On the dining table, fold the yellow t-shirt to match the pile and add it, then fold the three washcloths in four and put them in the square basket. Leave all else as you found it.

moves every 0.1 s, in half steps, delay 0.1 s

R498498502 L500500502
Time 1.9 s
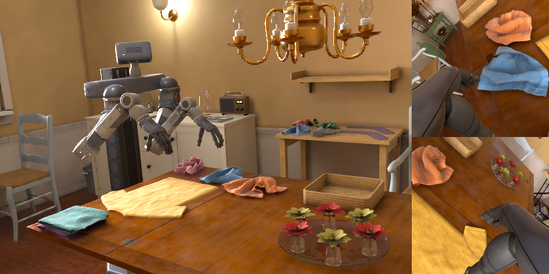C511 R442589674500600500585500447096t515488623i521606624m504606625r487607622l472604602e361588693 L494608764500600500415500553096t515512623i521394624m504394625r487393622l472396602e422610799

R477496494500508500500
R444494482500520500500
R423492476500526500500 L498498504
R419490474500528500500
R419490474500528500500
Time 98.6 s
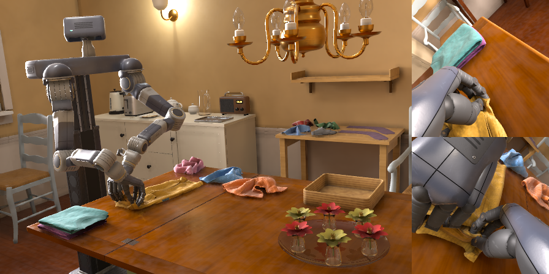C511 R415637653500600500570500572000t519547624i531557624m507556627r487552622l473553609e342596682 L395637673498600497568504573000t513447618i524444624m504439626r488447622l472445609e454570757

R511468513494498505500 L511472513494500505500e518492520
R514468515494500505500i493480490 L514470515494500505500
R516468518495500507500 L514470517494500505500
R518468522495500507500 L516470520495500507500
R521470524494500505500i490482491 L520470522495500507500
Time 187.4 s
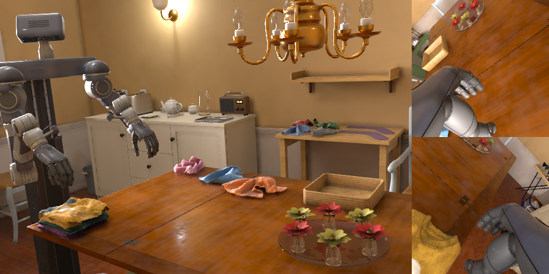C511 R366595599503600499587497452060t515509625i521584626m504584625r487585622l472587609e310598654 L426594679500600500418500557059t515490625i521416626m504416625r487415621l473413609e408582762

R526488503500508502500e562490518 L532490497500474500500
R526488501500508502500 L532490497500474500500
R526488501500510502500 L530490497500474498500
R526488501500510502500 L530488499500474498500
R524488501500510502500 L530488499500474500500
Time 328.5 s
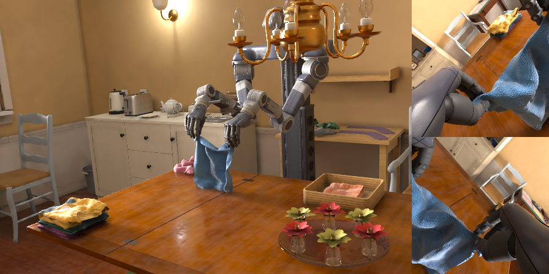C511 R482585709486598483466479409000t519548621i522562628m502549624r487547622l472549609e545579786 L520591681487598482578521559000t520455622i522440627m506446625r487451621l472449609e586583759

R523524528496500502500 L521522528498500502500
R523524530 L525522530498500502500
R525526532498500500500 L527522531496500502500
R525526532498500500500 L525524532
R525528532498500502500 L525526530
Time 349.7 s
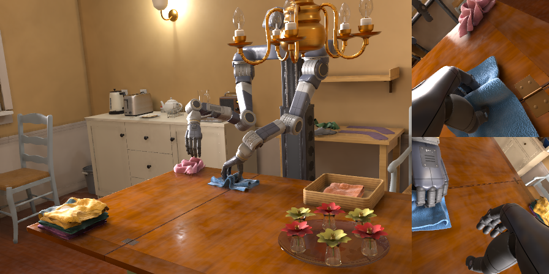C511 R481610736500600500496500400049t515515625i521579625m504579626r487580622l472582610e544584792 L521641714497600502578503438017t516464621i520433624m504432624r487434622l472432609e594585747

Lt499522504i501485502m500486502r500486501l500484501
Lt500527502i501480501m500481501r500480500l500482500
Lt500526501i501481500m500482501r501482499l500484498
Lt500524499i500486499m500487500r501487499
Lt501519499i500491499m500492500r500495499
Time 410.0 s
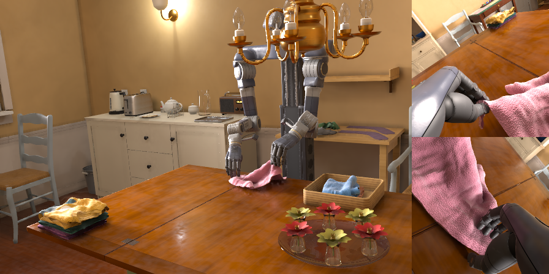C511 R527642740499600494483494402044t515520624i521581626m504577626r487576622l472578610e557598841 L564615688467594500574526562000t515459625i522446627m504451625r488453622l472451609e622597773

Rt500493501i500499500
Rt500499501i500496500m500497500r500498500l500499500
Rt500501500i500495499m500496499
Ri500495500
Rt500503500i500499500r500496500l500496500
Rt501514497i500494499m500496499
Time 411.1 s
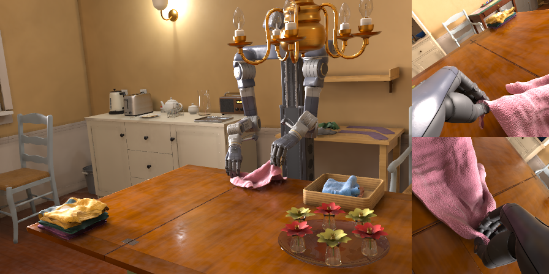C511 R527642740499600494483494402006t517545617i520564623m504567623r487571622l472573610e557598841 L564615688467594500574526562000t515459625i522446627m504451625r488453622l472451609e622597773

Rt499488502i501508502m500506502
Ri501503501m500502501r500499500l500499500
hold
Rt500497501i500499500m500499501
Rt500502500i500495499m500498499r500494500l500494500
Rt501514497i499489497m500495498r500494500
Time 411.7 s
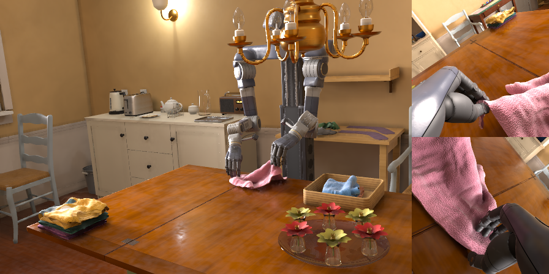C511 R527642740499600494482494402036t515522624i521574626m504573626r487572622l472573610e557598841 L564615688467594500574526562000t515459625i522446627m504451625r488453622l472451609e622597773

Rt502525493i499483496m500492497r500495500
Rt503529491i499484496m500492498l500498500
Rt501513496i500492498r500497500l500497500
Rt500500501i500497500m500498501r500496500l500495500
Rt499498501l500497500
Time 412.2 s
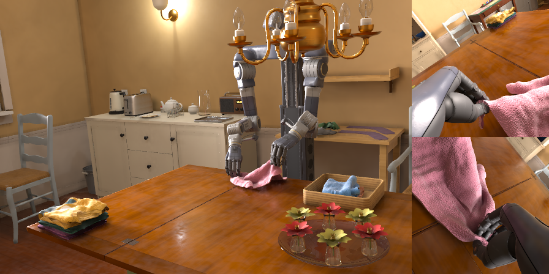C511 R527642740499600494483494402005t517542620i521561623m504565623r487565622l472567610e557598841 L564615688467594500574526562000t515459625i522446627m504451625r488453622l472451609e622597773

Rt499493503i500501501m500500501r500501500l500501500
Rt499490503i500504501m500501501r500503500l500503500
Rt499489503i500505501r500504500l500504500
Rt499497501i500503501r500496500l501496500
Rt500506499i500498500m500499500
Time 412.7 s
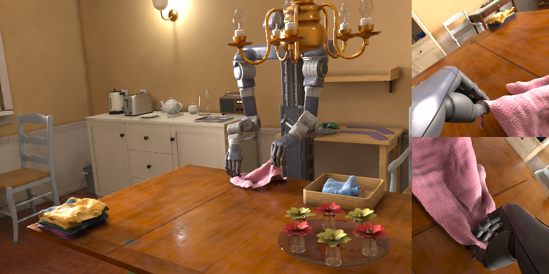C511 R527642740499600494483494402016t516533623i521562624m504564624r487565622l472567610e557598841 L564615688467594500574526562000t515459625i522446627m504451625r488453622l472451609e622597773

Rt501513497i500494499m500498500
Rt502516495i500492498m500497499
Rt502520492i500488496m500494498r500499500
Rt501515494i500490497r500499500l500499500
Rt503525487i499484494m500492497r500499500
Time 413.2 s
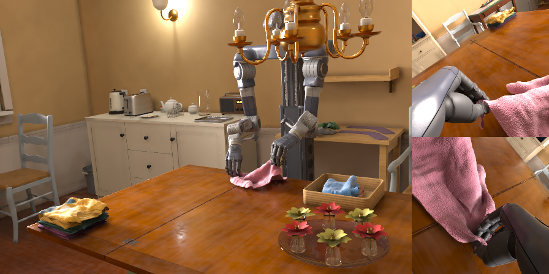C511 R527642740499600494483494402004t516542621i521560624m504562624r487560622l473562610e557598841 L564615688467594500574526562000t515459625i522446627m504451625r488453622l472451609e622597773

Rt504532480i499479491m501490496r500498500l500498500
Rt505533479i499478490m501489496
Ri498477490l500498500
Rm500489496r500499500
Rt502533479m500489496r500498500l500498500
Rt502532480i491478491
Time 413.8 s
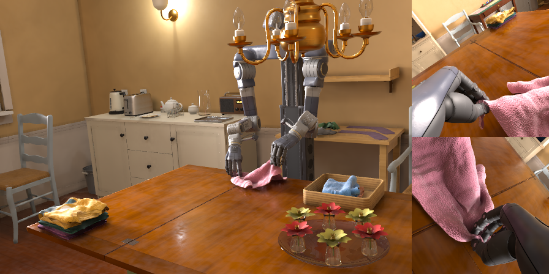C511 R527642740499600494482494402000t520545621i529559624m505558623r487557621l473559610e557598841 L564615688467594500574526562000t515459625i522446627m504451625r488453622l472451609e622597773

Ri490479491m500491496r500498500l500498500
Ri491478490m500490496
Rt506530480i495476489r500498500l500498500
Ri497475489
hold
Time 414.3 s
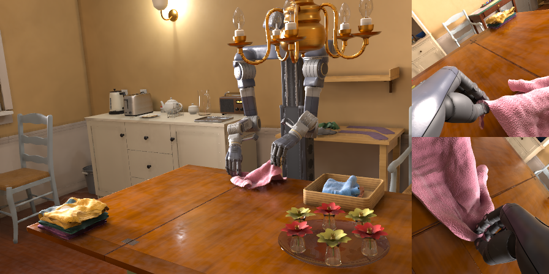C511 R527642740499600494483494402000t515548620i524559625m503558623r487555622l473556610e557598841 L564615688467594500574526562000t515459625i522446627m504451625r488453622l472451609e622597773

Rt506531480
hold
Ri498474488m502490496
Rr500499500
Rl500499500 L498502496
Rm502489496 L497510490500498496500
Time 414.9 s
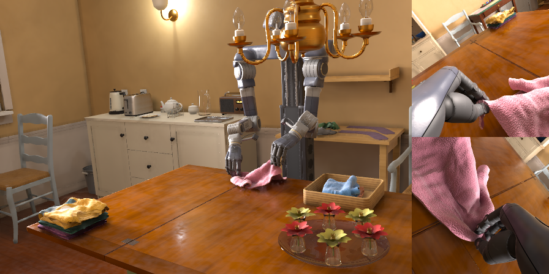C511 R527642740499600494483494402000t515548620i523559625m503558624r487554622l473556610e557598841 L564615688467594500574526562000t515459625i522446627m504451625r488453622l472451609e622597773

L494518483499496494500
Rt506532479 L492522479499496494500
L490522477501496494500
L490524477501496492500
L489526475499494492500
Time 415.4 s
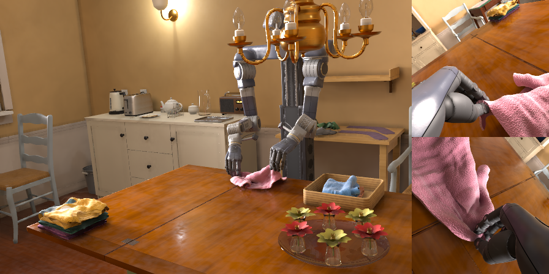C511 R527642740499600494482494402000t515548620i523559626m503557624r487553622l472555610e557598842 L562620683472596499574522564000t515459625i522446627m504451625r488453622l472451609e619596769

L491528475499494492500
L490528477499494492500
L490528479501494490500
L490526481501492490500
L492524481499492492500
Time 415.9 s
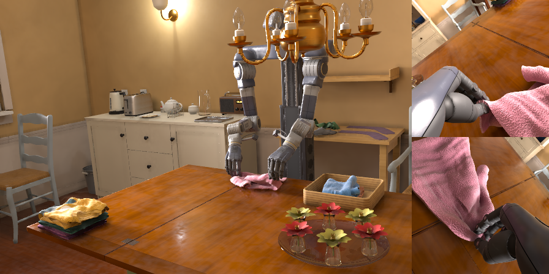C511 R527642740499600494482494402000t515548620i523559626m503558624r487553622l472555610e557598842 L560628676480598499572516568000t515459625i522446627m504451625r488453622l472451609e614594765

L492522485499494492500
L493520487499494492500
L493518489499494494500
L495516492501494494500
L497510494t506457475i496527487m501510494r500498500l500498501
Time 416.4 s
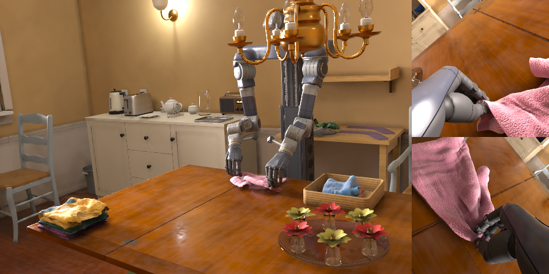C511 R527642740499600494482494402000t515548620i523559626m503558624r487553622l472555610e557598842 L558635671487599498568510573000t515459625i522446627m504451625r488453622l472451609e611593762

L498502496t503479489i498511495m500498497r499491500l498491501
Lt500506498i499490500m499485500r499481500l499483501
Lt500517499i499486499m499485500r500478501l500482500
Lt500520500i499481499m500483500r501486500
Lt500515501i500489499m500491500l501493499
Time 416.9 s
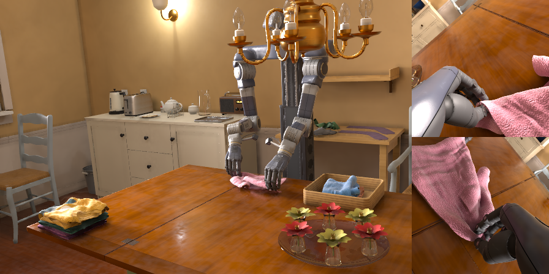C511 R527642740499600494482494402000t515548620i523559626m503558624r487553622l472555610e557598842 L557636670489599498567509574009t515463623i521440626m504439625r487436622l471436610e610592761

Lt500505500i500497499m500496500
Lt500499500i500502500l501498500
hold
L500498500
hold
L500496500
L502488500t500505500i500495500m500495500r500495500l500495500
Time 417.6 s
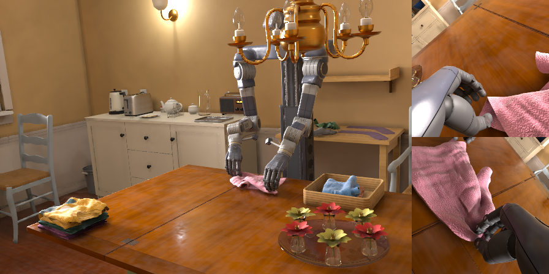C511 R527642740499600494482494402000t515548620i523559626m503558624r487553622l472555610e557598842 L557636670489599498567509574030t515476624i521431625m504430625r488430622l473428610e610592760

L504474498
L504464498
L504462500
L507464505500498500500t500506500i500495500m500495500r500495500l500494500
L510472517500498498500i500495500r500495500
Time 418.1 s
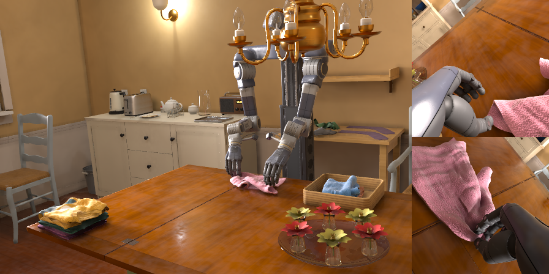C511 R527642740499600494482494402000t515548620i523559626m503558624r487553622l472555610e557598842 L558629670489599498567509574040t515480624i521426626m504425625r488425622l473424610e609592760

L513476531500498496500
L516476541498496496500
L517476545498496496500
L517478548500496496500
Ri496473488 L520482552500494496500
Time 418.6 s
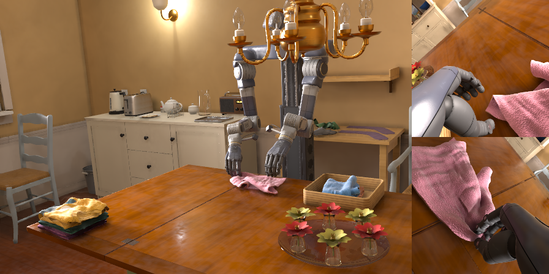C511 R527642740499600494482494402000t515548620i523559626m503558624r487553622l472555610e557598842 L562622678492600496565508576050t515486624i521421625m504421625r488421622l473418610e614595766

L520486556498494496500
Rm501488495r500499500 L520490560498496496500
Rt506533478l500499500 L520496560500496496500
Ri497473487 L518502560502496498500
L518508560502496498500
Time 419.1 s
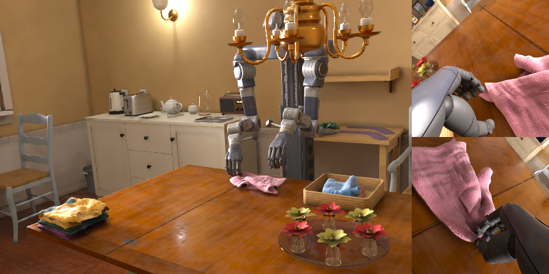C511 R527642740499600494483494402000t515547621i522559626m503557624r487552622l472554610e557598841 L567619693495600494561507579050t515486624i521421625m504421625r488421622l473418610e624598777

L518512558502496498500
L516516557502496500500
L514520555502494500500
L511522551
L513522545500498500500
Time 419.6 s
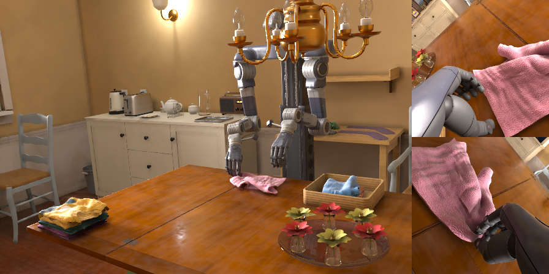C511 R527642740499600494483494402000t514547621i522559626m502557624r487552622l472554610e557598841 L572622709496600495558506582050t515486624i521421625m504421625r488421622l473418610e640598786

L510522539500496500500
L507516527
L501508512
L498502504
L500500502
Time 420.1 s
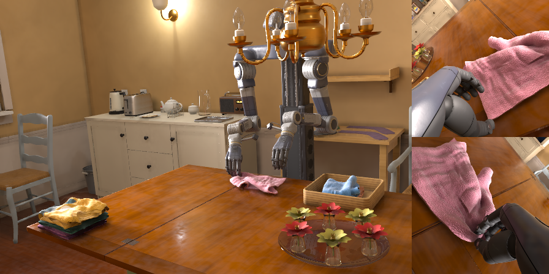C511 R527642740499600494483494402000t514547621i522559626m502557624r487552622l472554610e557598841 L574627718497600495556506583050t515486624i521421625m504421625r488421622l473418610e649596790

hold
L500506500t500502500i500498500m500498500r500498500l500499500
L496518496
L491526493500498500500m500499500
L491530493
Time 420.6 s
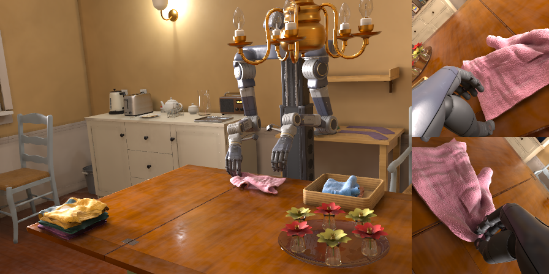C511 R527642740499600494483494402000t514547621i522559626m502557624r487552622l472554610e557598841 L573630717497600496556506583053t515487624i521419625m504419625r488419622l473417610e649596790

L491530493
L493530495500498500500
L496526496
L498520498
L500514500
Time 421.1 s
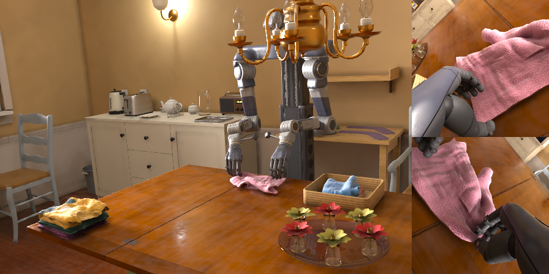C511 R527642740499600494483494402000t514547621i522559626m502557624r487552622l472554610e557598841 L571638715497600496554505584053t515487624i521419625m504419625r488419622l473417610e647597789

L500512502
L500514502
L500516502
L500510502
L502508502
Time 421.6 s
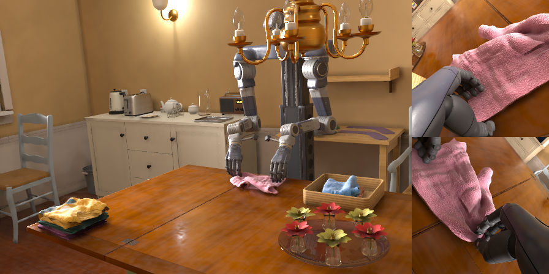C511 R527642740499600494483494402000t514547621i522559626m502557624r487552622l472554610e557598841 L571641715497600495554506584054t514488624i521419625m504419625r488419622l473417610e647597789

Lt501496500i500502500m500501500r500506500l500506500
Lt501489500i500505500m500502500
Lt502478497i500511499m500505499
Lt503464491i499518497m500510498r500502500
Lt503467490i499518496m500511498r500504500l500504500
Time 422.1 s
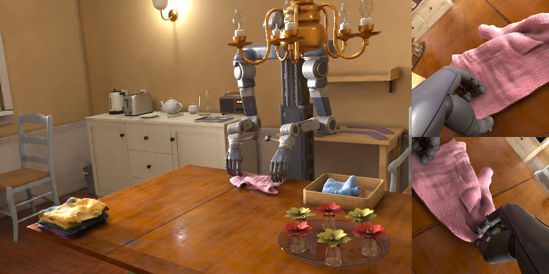C511 R527642740499600494483493402000t514547621i522559626m502557624r487552622l472554610e557598841 L571642715497600496554505584036t515475623i521426625m504423624r488424622l473423610e647597789

Lt501486496i500511498m500509499r500507500l500507500
Lt499504503i500503500m500505501r500509500l500509500
Lt498513506i501499501m500501502r500508500l500507500
Lt499513505i500498501r500504500l500503500
Lt499514503i500494501m500496501r500497500l500497500
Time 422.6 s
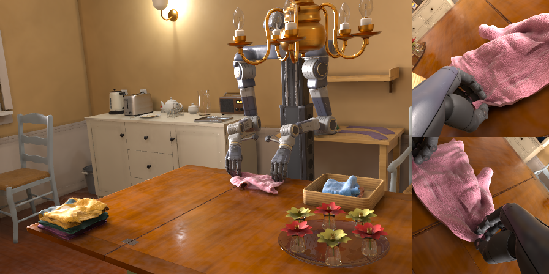C511 R527642740499600494483494402000t514547621i522559626m502557624r487552622l472554610e557598841 L571642715496600495554506584013t516462621i521436624m504433624r488435622l472432610e647597789

Lt500515502i500490501m500493501r500491500l500491500
Lt499514501i500489501m500492501r500490500l500490500
Lt500512501i501491501m500492501
Lt500511501i501493501m500494501
L502506504t500510501m500495501
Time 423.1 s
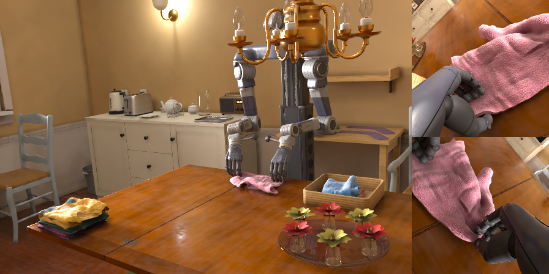C511 R527642740499600494483494402000t514547621i522559626m502557624r487552622l472554610e557598841 L571642715496600495554506584038t515478623i521425625m504425625r488425622l472422610e647597789

hold
Lt500498501i500501500m500500501r500504500l500505500
Lt501485498i499508499m500504499
Lt502471493i499515497m500508498
Lt503464488i499519496m500511498r500502500
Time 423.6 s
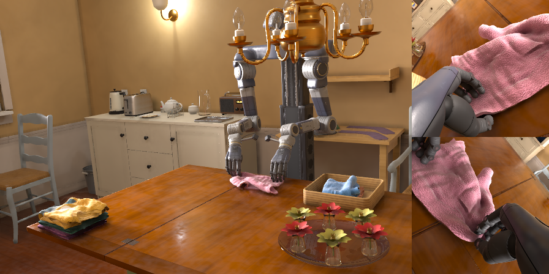C511 R527642740499600494483493402000t514547621i522559626m502557624r487552622l472554610e557598841 L571642715497600495554506584034t516474623i521426625m504425625r488428622l472426610e647597789

Lt502476491i500515497m500510499r500504500l500503500
Lt500494499i500507499r500506500l500505500
Lt500502502i500505499r500506500l500506500
Lt499507504i500502500m500501501r500502500l500503500
Lt499516505i500497501m500498501r500497500l500498500
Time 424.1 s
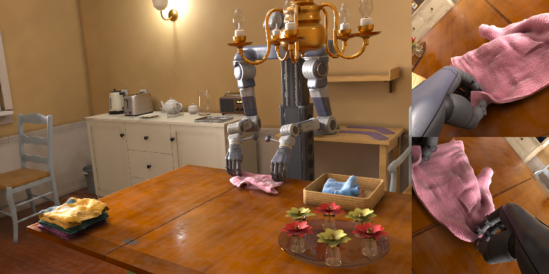C511 R527642740499600494483494402000t514547621i522559626m502557624r487552622l472554610e557598841 L571642715496600495554506584003t517454618i521437624m504434624r488434622l472432610e647597789

Lt498521505i500493501m500496501r500495500l500495500
Lt499520504i500492502m500495502
Lt499513502i500493502m500495502
Lt499509501i500495501m500495501
Lt500507501m500496501
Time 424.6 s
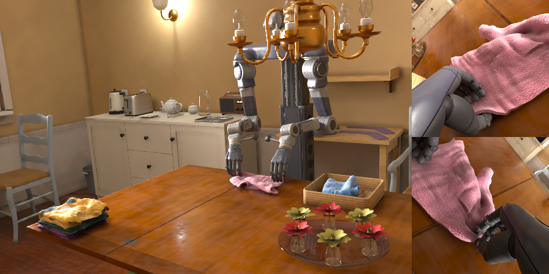C511 R527642740499600494483494402000t514547621i522559626m502557624r487552622l472554610e557598841 L571642715496600495554506584029t515474624i521430626m504431625r488430622l472428610e647597789

Lt500502501i501500500m500499501r500503500l500503500
Lt501493499i500505499m500503500r500506500l500506500
Lt501482496i500511498m500505499
Lt502474492i499515497m500508498
Lt501483495i500510498r500502500l500502499
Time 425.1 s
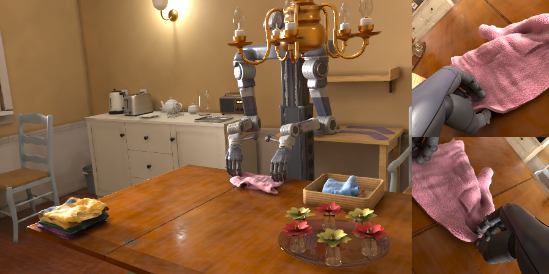C511 R527642740499600494483494402000t514547621i522559626m502557624r487552622l472554610e557598841 L571642715496600495554506584016t516465622i521436624m504432624r488435622l472433610e647597789

Lt500496499i500504499r500503500l500503500
Lt500502501i500502499m500501500r500502500l500502500
Lt499507503i500499501m500499501r500499500l500499500
Lt499511503i500497501r500497500l500497500
Lt499512504i500496502
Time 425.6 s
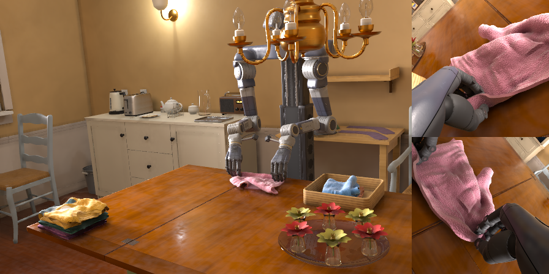C511 R527642740499600494483494402000t514547621i522559626m502557624r487552622l472554610e557598841 L571642715496600495554506584009t516461622i521439624m504436624r488437622l472435609e647597789

Lt500503502i500498501m500498501r500504500l500504500
Lt501492498i500502499m500501500
Lt502483495i500507498m500503500
Lt501486495
Lt500494498i500504499m500502500
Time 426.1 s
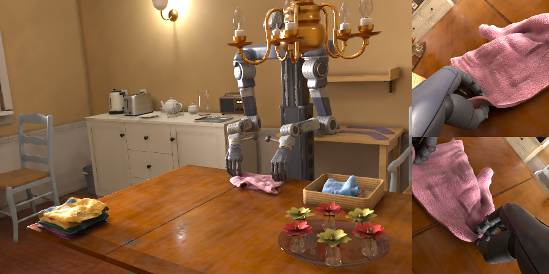C511 R527642740499600494483494402000t514547621i522559626m502557624r487552622l472554610e557598841 L571642715496600495554506584005t516458621i521440624m504437624r488440622l472438609e647597789

Lt501490496i500507498m500503499r500501500l500501500
hold
Lt502480490i499514495m500506498r500501500l500501500
Lt504469481i499521491m500509497r500501500l500501500
Lt505468480i499522491r500501500
Lr500501500l501502500
Li497523490m501507497r500502500
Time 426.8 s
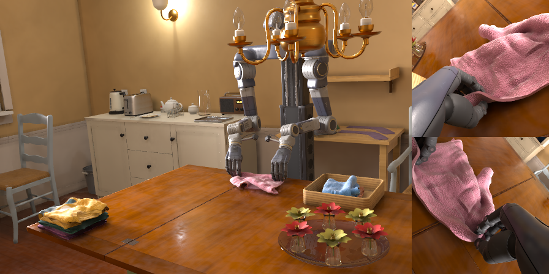C511 R527642740499600494483494402000t514547621i522559626m502557624r487552622l472554610e557598841 L571642715496600495554506584000t517453620i523440624m504443623r488442622l472439609e647597789

Lt504471481i495523490m501508497r500503500l500503500
Li497524490
hold
Lt507471482i500526489m501509497r500501500l500501500
Lt507470481m501510496
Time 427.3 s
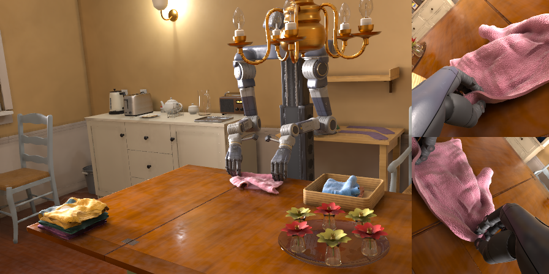C511 R527642740499600494483494402000t514547621i522559626m502557624r487552622l472554610e557598841 L571642715496600495554506584000t514452619i521440625m504442623r488445622l472443609e647597789

Lr500501500
Li499526488r500502500l500501500
Lm501511496
Li499527488
Lt506469480l500501500
R498504502 L500504504m500511495
R498500502 L502500502
R498494502 L502496502500502498500i499528487r500501500l500501500
R498488502502502502500 L500490500t507468479i499528487m502512495
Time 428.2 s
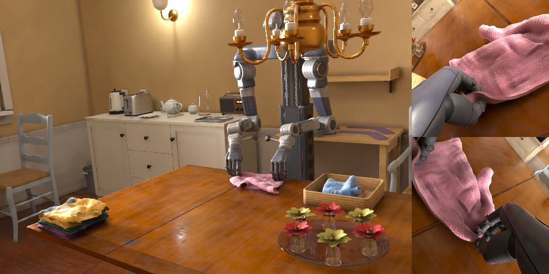C511 R527641740499600494483494402000t514547621i522559626m502557624r487552622l472554610e557598841 L571641715497600495554506584000t514451620i521439626m503443624r488447622l472445609e647597789

R500484500500502502500 L500484500500502500500
R502480500 L498480498
R500478500 L498480498500502500500
R498478498500502502500 L498478496
R496478496 L497476494498502500500
